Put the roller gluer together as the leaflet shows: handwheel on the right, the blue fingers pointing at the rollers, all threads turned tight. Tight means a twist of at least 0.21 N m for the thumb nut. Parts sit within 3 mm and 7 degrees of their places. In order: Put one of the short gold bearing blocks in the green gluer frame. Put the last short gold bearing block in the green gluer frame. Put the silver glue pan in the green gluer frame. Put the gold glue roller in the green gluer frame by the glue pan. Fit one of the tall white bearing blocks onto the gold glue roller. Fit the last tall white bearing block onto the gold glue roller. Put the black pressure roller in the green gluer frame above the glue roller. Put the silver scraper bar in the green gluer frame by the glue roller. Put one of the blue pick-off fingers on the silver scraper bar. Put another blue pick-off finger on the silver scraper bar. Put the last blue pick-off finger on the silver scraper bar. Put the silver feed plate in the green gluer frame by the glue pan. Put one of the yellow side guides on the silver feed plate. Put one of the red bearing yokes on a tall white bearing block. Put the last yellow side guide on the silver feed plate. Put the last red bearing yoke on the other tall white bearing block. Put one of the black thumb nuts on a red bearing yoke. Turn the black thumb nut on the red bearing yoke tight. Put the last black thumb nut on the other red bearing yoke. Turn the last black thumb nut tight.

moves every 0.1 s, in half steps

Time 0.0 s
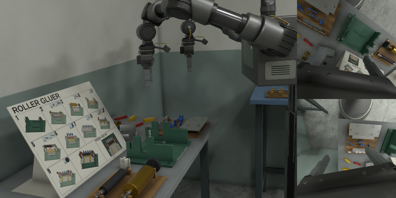C512 R549563693500600500490500400110e565487751 L496563610500600500491500400110e530484560

hold
B500500503
B500500512
B500500524
L500500496 B500500536
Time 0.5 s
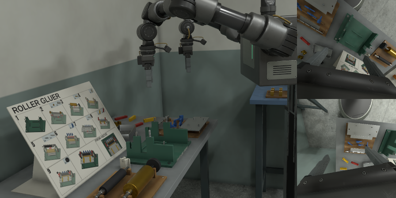C512 R546563689500600500495500400110e561487748 L497563604500600500496500400110e532484556

B500500546
R500498494 L500500494 B501500554
B501500563
R499500497 B500500570
B500500574
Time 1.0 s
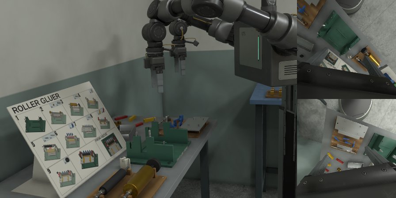C512 R534563668500600500515500401110e535487728 L503563575500600500516500401110e549484534

B501500577
B501500577
L501500498 B500500575
B500500575
B501500570
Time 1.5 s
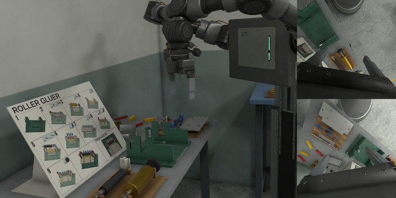C512 R525563632500600500546500411110e509487693 L526563534500600500546500411110e578484512

B501500562
B500500553
L499500504 B500500545
R500500504 B500500535
R500500504 B500500524
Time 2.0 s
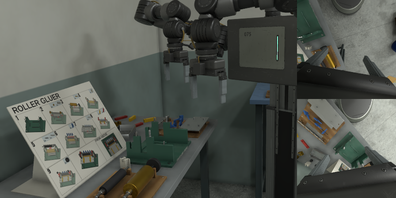C512 R526563612500600500561500420110e498487667 L543563516500600500561500421110e601484502

L499500502 B500500512
R499500504 L497500503 B503500500
B510500485
B518499471
R494502500 L494502500 B526499458
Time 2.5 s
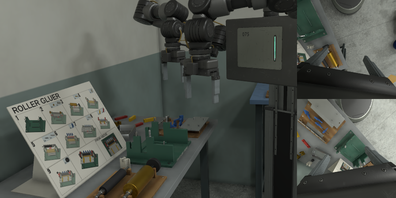C512 R521562615499600500557500418110e496487668 L534563517500600500557500418110e595484500

B534498447
R495502502 L493502502 B540498439
B545497432
B546497430
B546497428
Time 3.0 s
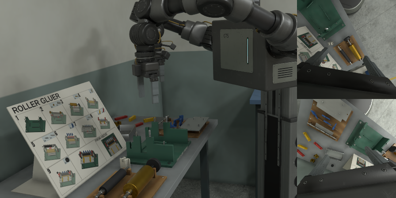C512 R502563632500600500535500406110e492487690 L490563535500600500535500406110e548484503

B545497430
B543497434
B538498442
B531498453
B523499464
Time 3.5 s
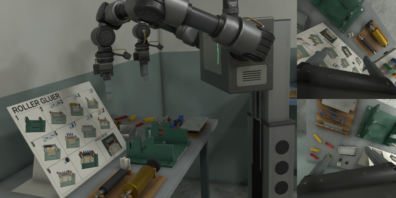C512 R490563652500600500513500401110e493487711 L456564560500600500513500401110e503484517

R505498498 L507496498 B515499478
B506499491
R504496495 L507498494
hold
hold
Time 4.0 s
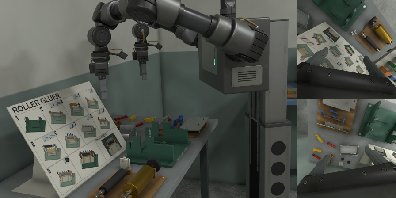C512 R489562653500600500510500401110e493487714 L454563562500600500511500401110e496484519

L497500501
hold
hold
hold
hold
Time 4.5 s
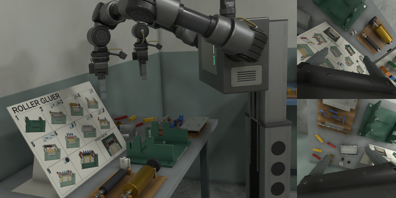C512 R489562654500600500510500401110e493487714 L453563562500600500511500401110e496484520

hold
hold
R500508483500512500460e494490483 L509506488500506500500e507492486 B500500500
R504516461500526500460e486478458 L523514472500512500500e514486467
R506526432500542500460e478466428 L539522448500522500500e520492441
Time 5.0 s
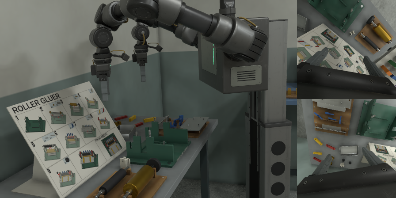C512 R489565649500600500497500400088e492485710 L456565559500600500504500400110e498482516

R506534415500556500460e475464407 L549528431500528500500e524502424
R501544417500566500460e469486405 L560536418500534500500e532510407
R495546434500572500473 L566540414500538500500e538514403
R484548462497576501500 L571542413501542498500e545516402
R475550493497576501500 L571540413501542498500
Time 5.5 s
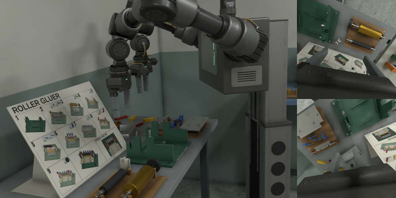C512 R487577632500600500438500422039e484484689 L473576536500600500470500405110e507485492

R464550527499576502500 L571540411500542500500
R456550554500576500500 L570542409498540499500
R447550579500576500500 L570542409498540499500
R443550596499576502500 L570542411500540500500
R440550604499576502500e525542586 L571542413500540500500
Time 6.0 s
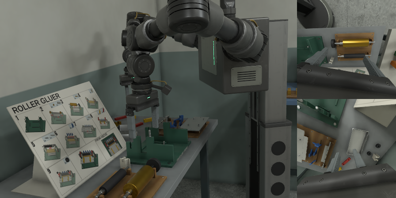C512 R474591651500600500402500482039e484498704 L492587511499600501437500423110e523493468

R439550605499578502500e529540581 L568540414498538499500
R440550604501578503500e527542565 L558534424498534499500
R441550602502576501500e525544558 L548528439499528497500
R439550601500576500500e524540550 L533520457499520497500
R440550599499574502500 L521512474500512500500
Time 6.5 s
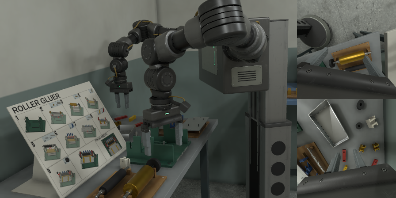C512 R458604679501600500415501552039e491509721 L505595495500600500419500442110e541502454

R449544586501564503500 L509506488
R457538569501554503500
R467542549499540502500
R477550534500526500500
R487546517500514500500
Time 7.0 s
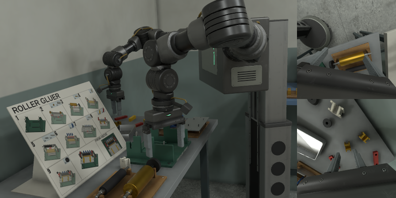C512 R449617694501600500441501581039e493518725 L505595494500600500418500443110e543503452

R496534505
R500518500501500503500
hold
hold
hold
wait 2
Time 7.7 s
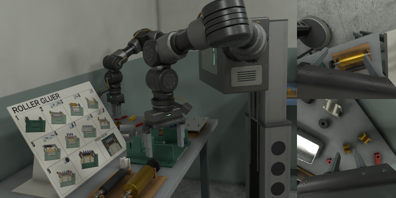C512 R449620694500600500442500581039e492521725 L505595494500600500418500443110e543503452

hold
R497518501
R497538503498502499500
R497544501
R497534501
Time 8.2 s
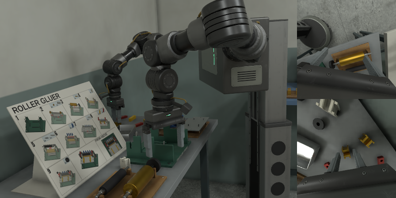C512 R448627694500600500443501582039e491525724 L505595494500600500418500443110e543503452

R500520500
hold
hold
R500498500500500500470
R500500500
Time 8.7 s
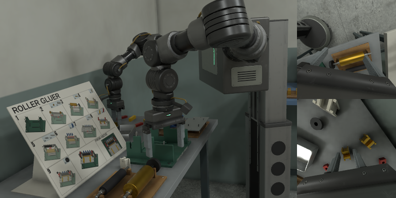C512 R448629695500600500443500582039e491526723 L505595494500600500418500443110e543503452

hold
hold
hold
hold
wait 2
R500480500
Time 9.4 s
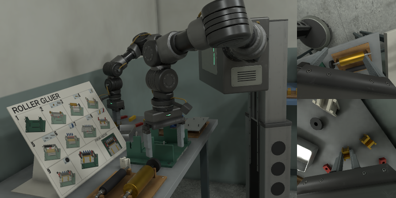C512 R448629694500600500443500582021e491526723 L505595494500600500418500443110e543503452

R500458500
R500430500
R503412497 L503498499500502500500
R505404487500502500500
R508408473500506500500
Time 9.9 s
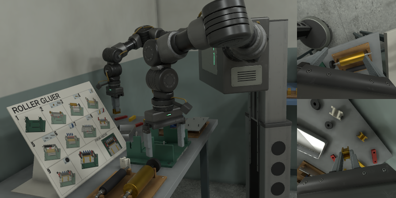C512 R449608693499600499443500582021e494516726 L505595494500600500418500443110e543503452

R514422450500512500500e494448483
R521440427501516498500e484448468
R527464410501520498500e475470459
R531484399500524500500e469486450
R535492389500526500500e464480435
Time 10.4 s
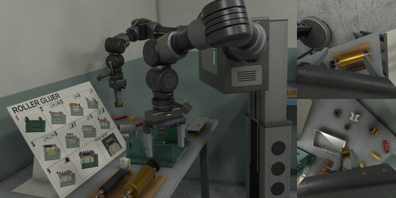C512 R456597670499600500459500591021e489506718 L505595494500600500418500443110e543503452

R537494384500526500500e461478421 L499500502
R536494379500526500500e460486417
R538494375498528499500e461494409
R536494379498528499500
R537494377498528499500
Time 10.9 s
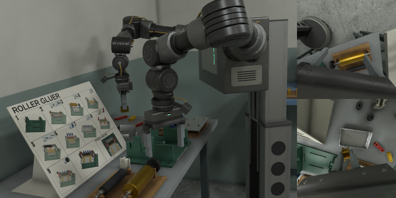C512 R465596637500600500484500599021e479503695 L505595494500600500418500443110e543503453

R538494380500528500500e478484387
R538494380500528500500e487476380
R537492377500528500500e493488382
R536494379500528500500e498502386
R536494379500528500500e505506384
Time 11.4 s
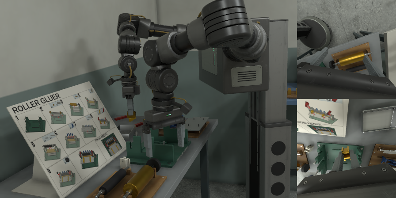C512 R475594604500600500510500600021e475501663 L505595494500600500418500443110e543503453

R538494380498528499500e513506385
R538494382497526501500
R536494387499526502500
R532496403500522500500e530500407
R525500422500518500500e534488421
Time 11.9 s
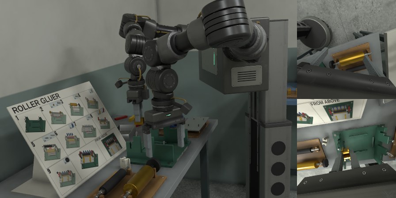C512 R484593575500600500532500595021e481502634 L505595494500600500418500443110e543503453

R517514442499512502500e527500440
R513530458498510499500e517520455
R506536477498506499500e505530476
R501530492e500526489
R500516500e499512497
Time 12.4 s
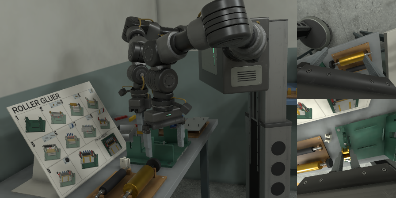C512 R486601567500600500538500593021e484506623 L505595494500600500418500443110e543503453

R501506503
hold
hold
hold
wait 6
R500502500
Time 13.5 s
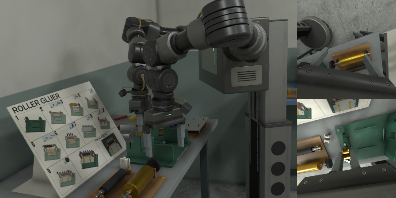C512 R486601567500600500538500593021e484507624 L505595494500600500418500443110e543503453

R502506501
R503508503
R503510503
R502510501
R500510500
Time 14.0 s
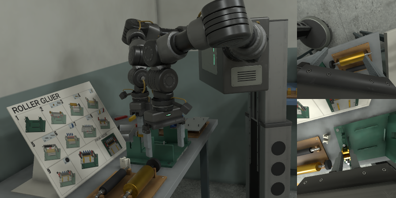C512 R486604568500600500538500593021e484508623 L505595494500600500418500443110e543503453

R500510500
R500512500
R500510500
R500510500
R502510501
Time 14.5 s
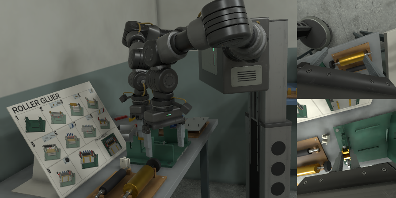C512 R486607568500600500538500593021e484511623 L505595494500600500418500443110e543503453

R502512501
R500510500
R500510500
R499510502
R499510502
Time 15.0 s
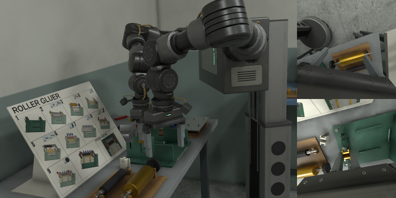C512 R486610568500600500538500593021e484513623 L505595494500600500418500443110e543503453

R500510500
R502510501
R502512501
R500512500
R500510500
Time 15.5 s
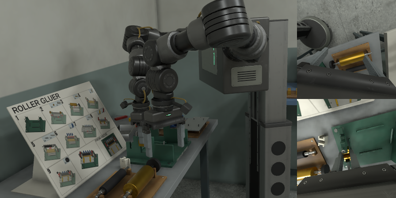C512 R486613568500600500538500593021e484516622 L505595494500600500418500443110e543503453

R500510500
R500510500
R500510500
R502510501
R502510501
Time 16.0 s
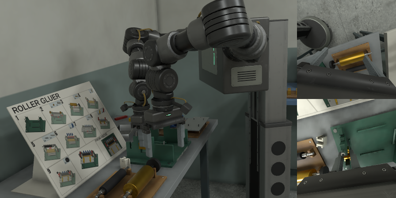C512 R487616568500600500538500593021e484518622 L505595494500600500418500443110e543503453

R500510500
R500510500
R500510500
R500510500
R500512500
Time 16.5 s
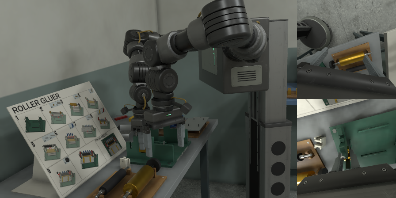C512 R487619567500600500538500593021e484520621 L505595494500600500418500443110e543503453

R500510500
hold
hold
R500502500500500500510
R500502500500500500508
hold
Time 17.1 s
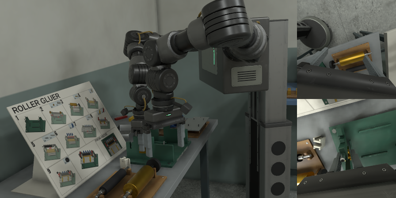C512 R487620567500600500538500593029e484521621 L505595494500600500418500443110e543503453

hold
hold
hold
R502480501
R500458500
R499436502
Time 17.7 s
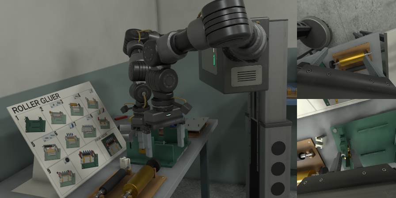C512 R486616567500600500538500593029e484518622 L505595494500600500418500443110e543503453

R499420504e500436513
R494412517500504500500
R487414534500510500500
R479436556500518500500
R471464577501524498526
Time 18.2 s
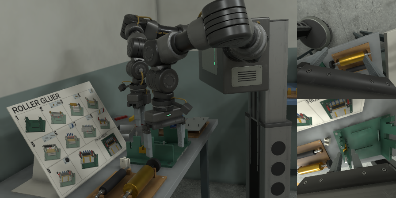C512 R484595574499600499544501590029e481503631 L505595494500600500418500443110e543503453

R466488592501528498500
R463506599500530500500
R460516607500534500500e476508600
R460518613501536498500e482508606
R458518619501536498500e488508613
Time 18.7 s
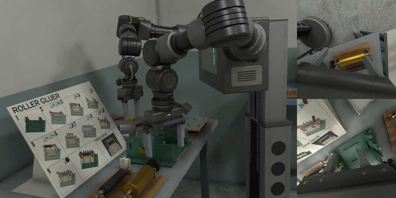C512 R475596598499600499566501575055e475503658 L505595494500600500418500443110e543503452

R458518619500536500500e495514611
R457518616502536501500e501516607
R456518618502536501500e507518607
R456518618500536500500e515512604
R459518617500536500500
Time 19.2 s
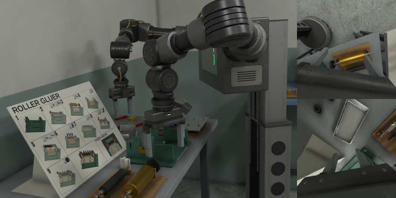C512 R463601633500600500589501546055e476507687 L505595494500600500418500443110e543503452

R458518619500538500500
R457518614502536501500
R456518618502536501500
R457518616500536500500e530512569
R457518616500536500500e529510560
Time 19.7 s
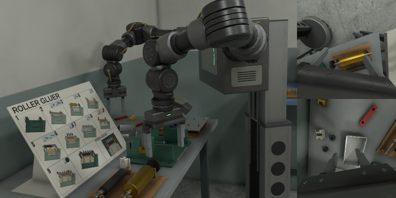C512 R451606665500600500599500513055e484512710 L505595494500600500418500443110e543503452

R457518616500536500500e527514553
R458518612502536501500e523518543
R459516611502534501500e521514536
R465514594502528501500e513512522
R472516575501524503500e511514517
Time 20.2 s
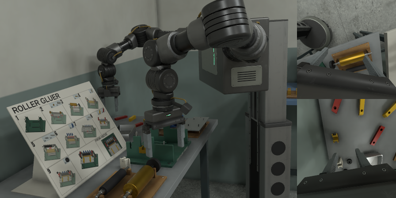C512 R442611692500600500599500484055e489515720 L505595494500600500418500443110e543503452

R480526554499518502500
R486540537500512500500
R490538520502506501500
R497534507
R500518500
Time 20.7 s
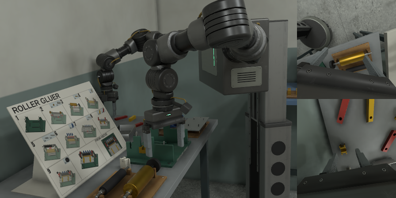C512 R437620704500600500596500472055e489521721 L505595494500600500418500443110e543503452

hold
hold
hold
hold
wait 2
R497518501498502499500
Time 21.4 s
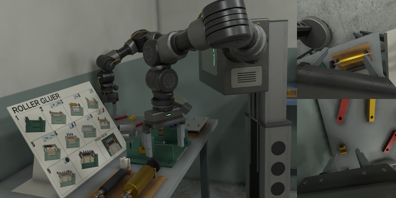C512 R437621703499600500596501472055e489522720 L505595494500600500418500443110e543504453

R494536500
R496542500498502499500
R497536501
R500520500
hold
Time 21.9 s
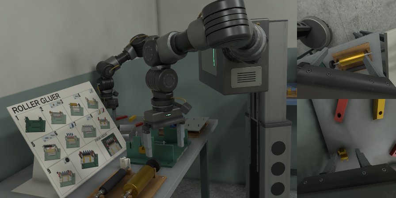C512 R437629704500600499596500471055e488528718 L505595494500600500418500443110e543504453

hold
R500500500500500500460
R500500500500500500460
R500500500500500500460
R500500500500500500460
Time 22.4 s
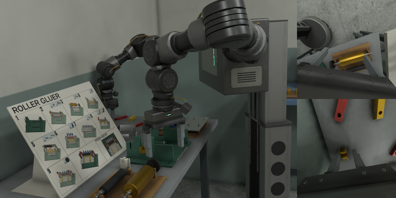C512 R437629704500600499596500471030e488528718 L505595494500600500418500443110e543504453

R500500500500500500472
hold
hold
hold
R500480500
R500456500
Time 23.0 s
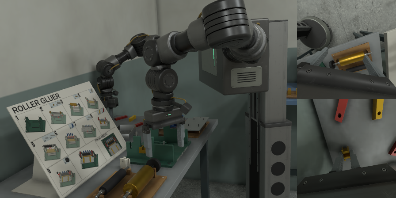C512 R436626704500600499596500471021e488527719 L505595494500600500418500443110e543504453

R503430497e508452512
R507412494500498500500
R516406480500490500500
R530412464501482498500
R544434444501474498500
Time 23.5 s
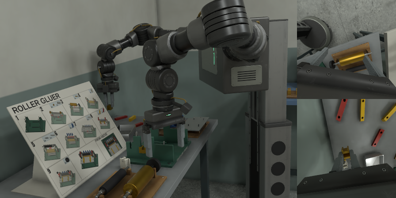C512 R441604698500600500598500480021e491513723 L505595494500600500418500443110e543503453

R557456427500466500500
R567474416500460500500e503472497
R573484408499456497500
R578490399499452497500
R581490398501450498500
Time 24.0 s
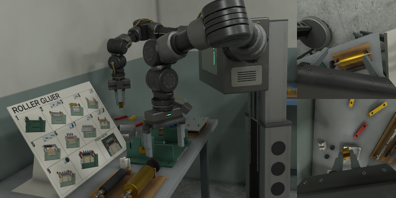C512 R459599674500600500598500519021e491507722 L505595494500600500418500443110e543503453

R584490395501450498500
R582490394499450497500e467482441
R582490394498450499500e464480425
R581490396498452499500
R584490395499450497500
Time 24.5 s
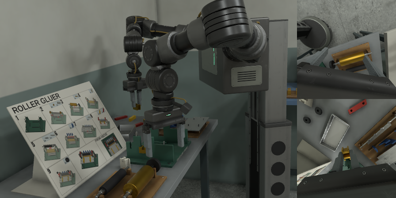C512 R481596646500600500580500560021e482503704 L505595494500600500418500443110e543503453

R583490397501450498500
R581490396501450498500
R577490401500454500500e480484371
R567492416498462499500e491488388
R555498433498468499500e496496409
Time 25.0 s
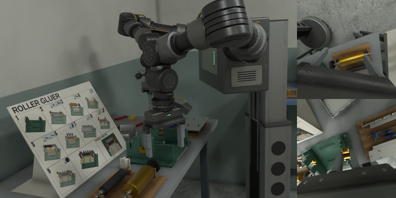C512 R500593621500600500549500587021e475499672 L505595494500600500418500443110e543503453

R542514450499474497500e498510425
R530528464501482498500
R516534480500490500500
R505532491
R501518498
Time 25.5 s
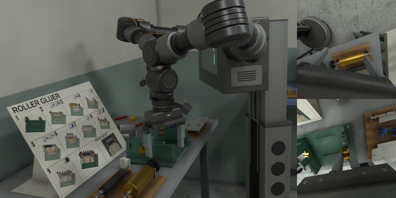C512 R506601614501600500538500592021e474505658 L505595494500600500418500443110e543503453

hold
hold
hold
hold
hold
hold
